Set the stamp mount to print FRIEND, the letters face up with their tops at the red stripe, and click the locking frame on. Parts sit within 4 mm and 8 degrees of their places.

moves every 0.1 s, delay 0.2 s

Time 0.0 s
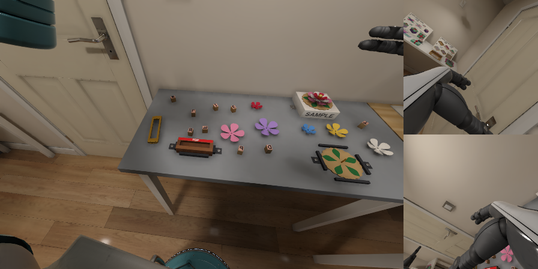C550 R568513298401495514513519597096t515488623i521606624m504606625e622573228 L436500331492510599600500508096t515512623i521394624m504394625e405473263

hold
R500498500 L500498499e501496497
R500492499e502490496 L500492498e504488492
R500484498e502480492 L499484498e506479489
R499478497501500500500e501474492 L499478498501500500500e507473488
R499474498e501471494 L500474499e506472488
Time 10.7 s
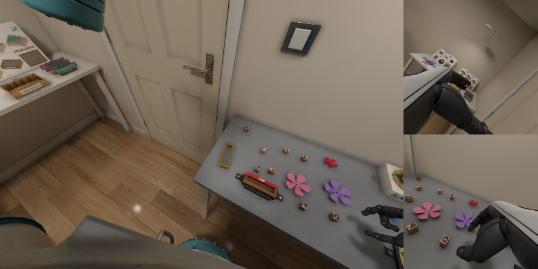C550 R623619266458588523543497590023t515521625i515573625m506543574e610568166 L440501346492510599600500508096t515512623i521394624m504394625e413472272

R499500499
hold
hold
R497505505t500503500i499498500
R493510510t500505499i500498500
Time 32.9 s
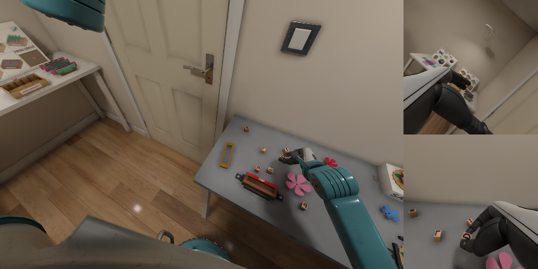C550 R582620321464583542576500566002t515535624i516561625m506544566e597601216 L440501346492510599600500508096t515512623i521394624m504394625e413472272

R486497494500470501500m500501499
R486498495500469501500
R487498496500469500500
R487499496500470500500
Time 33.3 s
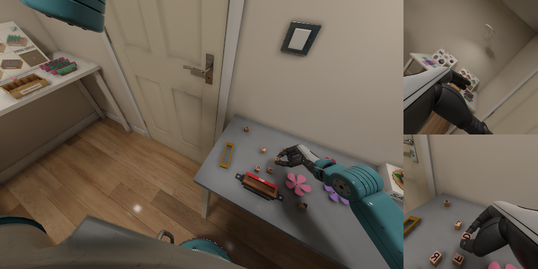C550 R575618318448583522539500592003t515535624i516561625m507544563e611591215 L440501346492510599600500508096t515512623i521394624m504394625e413472272

R486499495500470501500
R485499495499470501500
R484500495500470500500
R483500494500469500500
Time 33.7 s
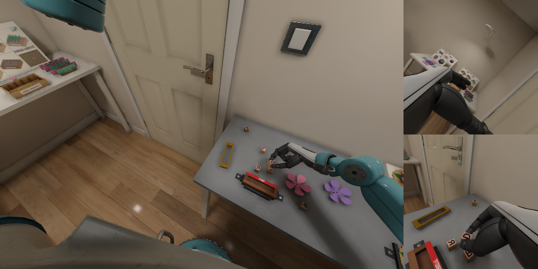C550 R570618315444583500501500600003t515535624i516561625m507545563e618584222 L440501346492510599600500508096t515512623i521394624m504394625e413472272

R483500494500469500500
R482501494500470500500
R480502493500470500500
R479502492500470500500
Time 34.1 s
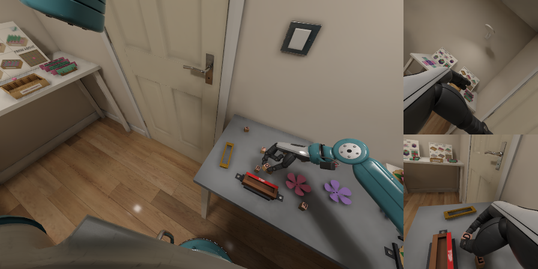C550 R562617311451583473452500588003t515535624i516561625m507545563e615583234 L441501346492510599600500508096t515512623i521394624m504394625e413472272

R480502492500474500500
R482503492500480500500
R486503493500487499500
R490503495
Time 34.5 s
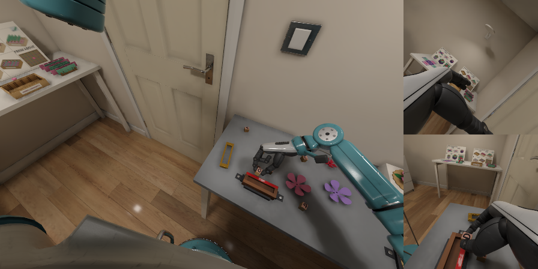C550 R554618307466582455420500560003t515535624i516561625m507545563e608582247 L441501346492510599600500508096t515512623i521394624m504394625e413472272

R494502497500499500500
R497501498
hold
hold
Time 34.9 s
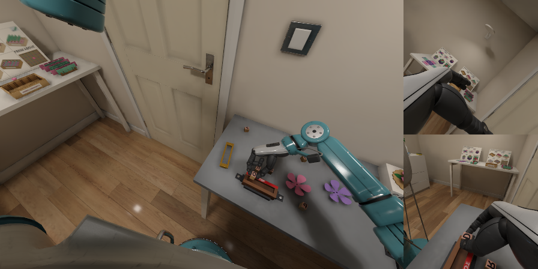C550 R550620305472583451413500550003t515535624i516561625m507545563e605583250 L441501346492510599600500508096t515512623i521394624m504394625e413472272

hold
R500502501500501500500
R500504501
R500505500500501499500
R500505500
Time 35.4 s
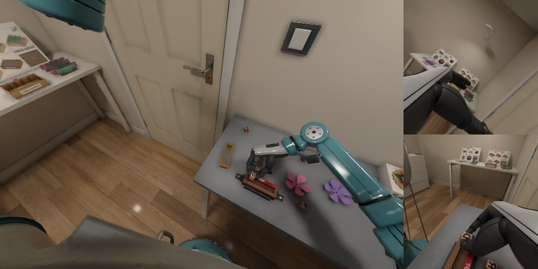C550 R550620305472583451414500551003t515535624i516561625m507545563e605583250 L440501346492510599600500508096t515512623i521394624m504394625e413472272

R500505500
R499505500
R499505500
R499505500
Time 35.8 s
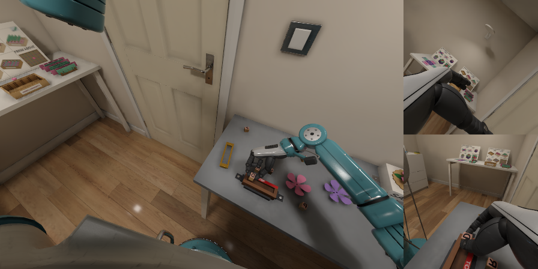C550 R550622305472583452414501551003t515535624i516561625m507545563e604584250 L440501346492510599600500508096t515512623i521394624m504394625e413472272

R500505500
R500505500500501500500
R499505501
R498504501
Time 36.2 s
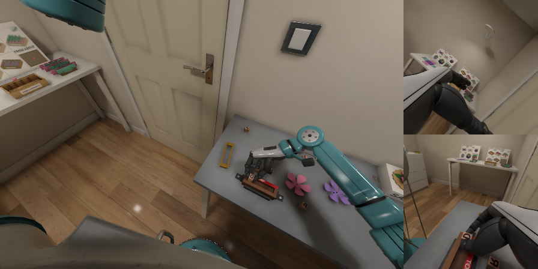C550 R549624305472583452414501551003t515535624i516561625m507545563e604584250 L440501346492510599600500508096t515512623i521394624m504394625e413472272

hold
hold
hold
Rt501505499i501495499
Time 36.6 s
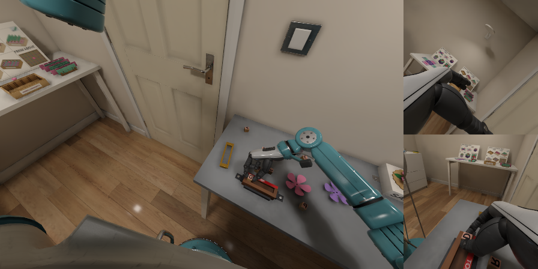C550 R549626305472583452415501552003t515535624i516561625m507545563e603585250 L440501346492510599600500508096t515512623i521394624m504394625e413472272

R500500500499500500500t501500500i500499500
Rt500499500i500501500
Rt500498500i500501500
Rt500498500i500502500
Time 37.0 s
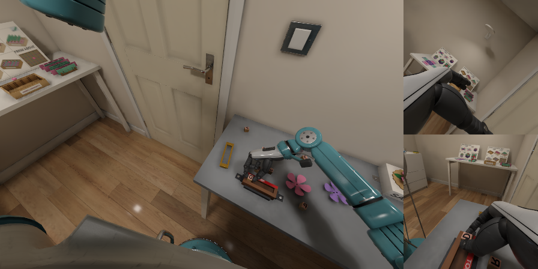C550 R549626305472582451415501552004t516534624i515562625m507545563e603585250 L440501346492510599600500508096t515512623i521394624m504394625e413472272

R500497501t500497500i500503500
R501488503t500490500i500509500m500500502
R502480507501503500500t500489500i500509500m500499507
R503481513500512500500m500499509
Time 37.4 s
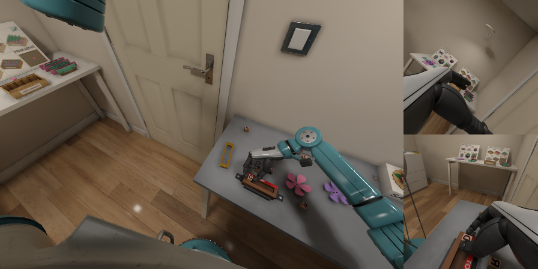C550 R549625305472582451415501552008t515531624i515564625m507545563e603585250 L440501346492510599600500508096t515512623i521394624m504394625e413472272

R504486518500522501500
R505492520500528501500m500500505
R505497519500530500500
R504499518500530501500
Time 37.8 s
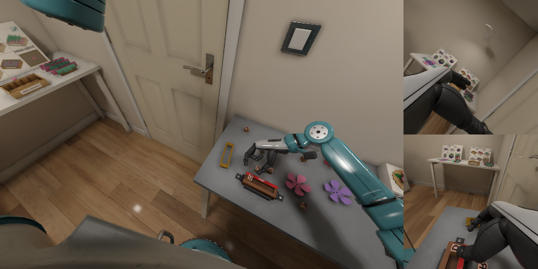C550 R550617312461582459428501570022t515521624i515573625m507544572e606583249 L440501346492510599600500508096t515512623i521394624m504394625e413472272

R504499517500530501500
R504500517500531501500
R503500516500531500500
R502500515500530500500
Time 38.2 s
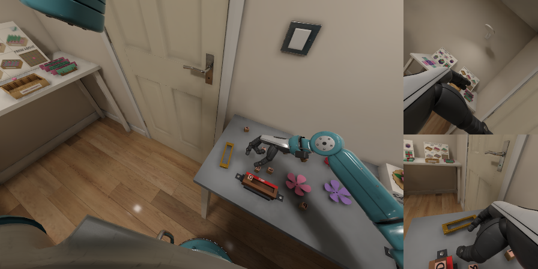C550 R551617320447582480466501594022t515521624i515573625m507544574e609586241 L440501346492510599600500508096t515512623i521394624m504394625e413472272

R502500514501530501500
R502501514501530501500
R502501514500531501500
R502501515500531500500
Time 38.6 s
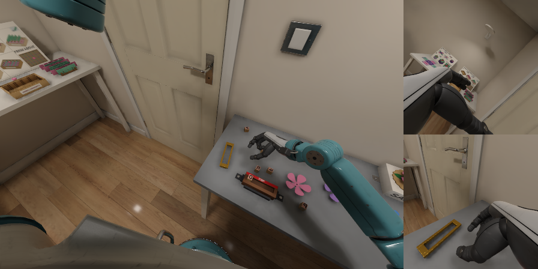C550 R552617327442582502504500600022t515521624i515573625m507544574e607590235 L440501346492510599600500508096t515512623i521394624m504394625e413472272

R501501515500531500500
R501501515500531500500
R501502515500531500500
R501503516500531500500e462509515
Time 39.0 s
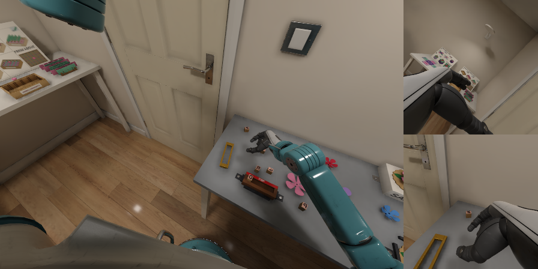C550 R553617335450581530553501585022t515521624i515573625m507544574e595599234 L440501346492510599600500508096t515512623i521394624m504394625e413472272

R500503517500531500500e474499523
R499503518500530499500e483491531
R500502519501530499500e479489533
R501503521501530499500e468489533
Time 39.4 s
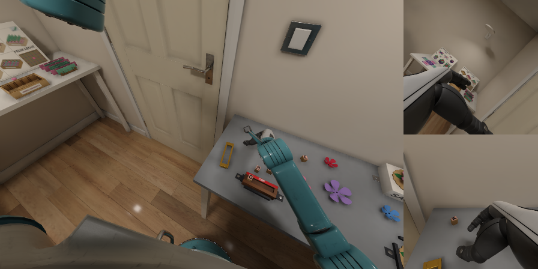C550 R554618343468581550585501553022t515521624i515573625m507544574e580602241 L440501346492510599600500508096t515512623i521394624m504394625e413472272

R500504522500529500500e466484534
R500504520500524500500e475480532
R501503517501517500500e485480527
R501503513500509500500e493485518
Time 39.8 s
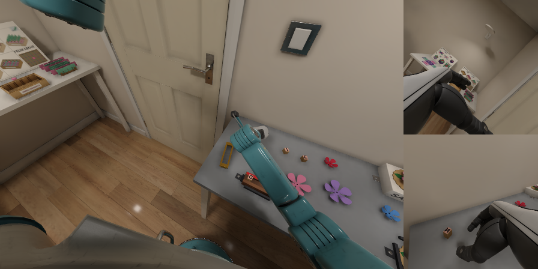C550 R555619352492580559599500513022t515521624i515573625m507544574e568597255 L440501346492510599600500509096t515512623i521394624m504394625e413472272

R501502509e499490511
R501501505
hold
hold
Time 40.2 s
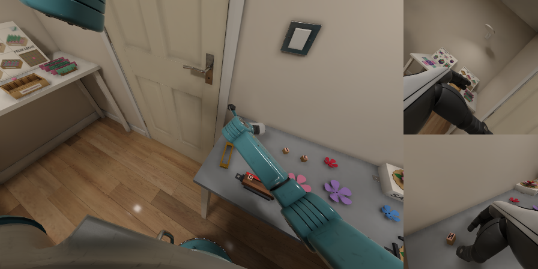C550 R556620357499580560600500501022t515521624i515573625m507544574e564590264 L440501346492510599600500508096t515512623i521394624m504394625e413472272

hold
R502504505t500501500e503496504
R504508511t500505499i500496499m500500499e505490510
R506513517t500503500i500498500m499500500e503486513
R506516519501500500500e499484514
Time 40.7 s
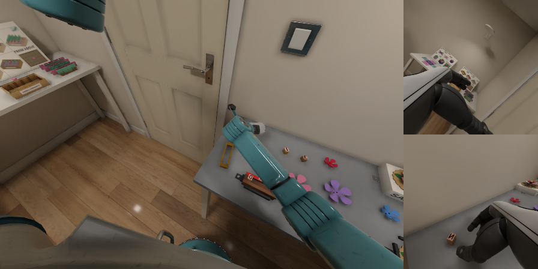C550 R556620358499580560600500502022t515521624i515573625m507544574e565589265 L440501346492510599600500508096t515512623i521394624m504394625e413472272

R504516518t500505500i500496500m500500499e495483514
R503514515t499500500i499500500m500500501e493485512
R502511510t500504499i500496499m501500500e493489509
R501507506t500498500i500501500m500500501e495492506
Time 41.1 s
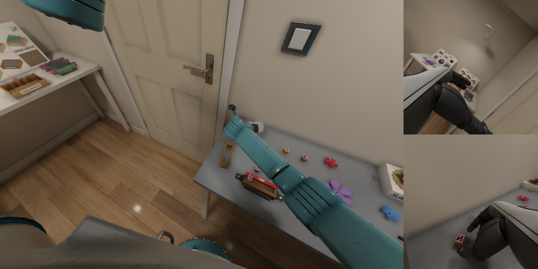C550 R559627366499580560600500502017t516524624i516570625m506543573e564582271 L440501346492510599600500508096t515512623i521394624m504394625e413472272

R500503503
R500501501
hold
hold
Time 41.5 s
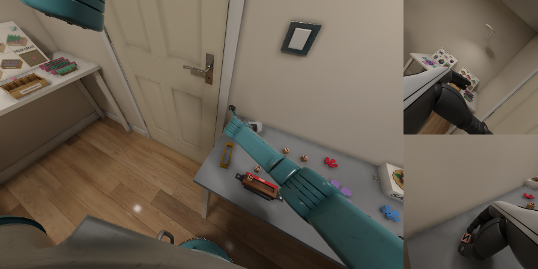C550 R559630369499580560600500502016t515525624i516569625m506543574e562578274 L440501346492510599600500508096t515512623i521394624m504394625e413472272

Rt500504500i500497500
hold
Rt500504500i500496500
Rt500504500i500497500
Ri500496500
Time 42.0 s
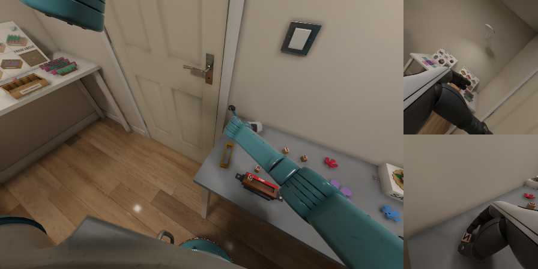C550 R559631369499580560600500502014t515527624i516568625m506543574e562578274 L440501346492510599600500508096t515512623i521394624m504394625e413472272

Rt500503500
Rt500503500i500496500
Rt500504500i500496500
Rt500501499i500498499
Rt500505498i500495498m500500498
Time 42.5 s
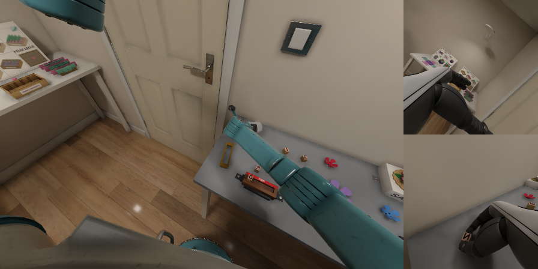C550 R559631369499580560600500502007t516531624i516564626m506543574e562578274 L440501346492510599600500508096t515512623i521394624m504394625e413472272

Rt500509497i501491497m500500497
Rm500500497
R499493499500499500500t501509498m500500497
R499482497500497500500m500500497e519498500
R499469493500494500500m500500497e536496499
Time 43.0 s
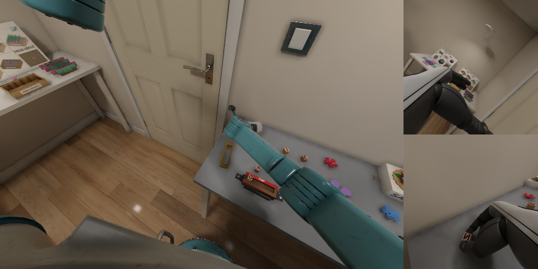C550 R559630369499580560600500502006t515532624i515562625m506544571e562578274 L440501346492510599600500508096t515512623i521394624m504394625e413472272

R499459486500490500500m500500497e546497495
R498455477499486500500e550500488
R498455466499482500500m500500497e550504479
R499461456500479500500
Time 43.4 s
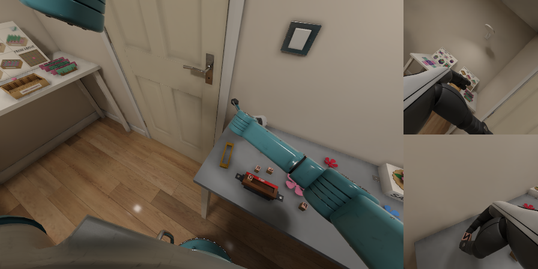C550 R558616364492580560599500513006t515532624i515563625m506544568e575578273 L440501346492510599600500508096t515512623i521394624m504394625e413472272

R500471449500477500500m500500497
R499481444500476500500
R498491442500476500500e548498458
R497499441500476500500m500501499e545494455
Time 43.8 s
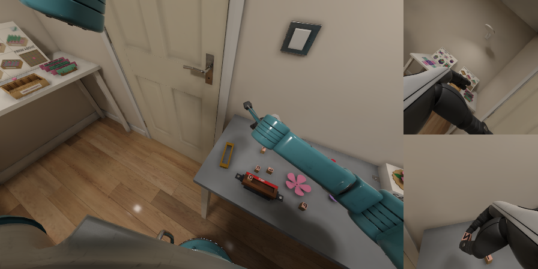C550 R557601345474580555590499543006t515532624i515563625m507544564e596580262 L440501346492510599600500508096t515512623i521394624m504394625e413472272

R497507441500477500500e541492450
R496515442499478501500e536490448
R496525446499479501500e529489448
R497532455500482500500e521491454
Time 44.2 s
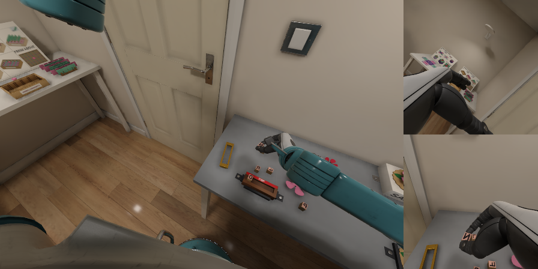C550 R555602319458580544571499571006t515532624i515563625m507545563e615578242 L440501346492510599600500508096t515512623i521394624m504394625e413472272

R498533471500487500500
R499529485500492501500
R500520494500496500500
R500512498
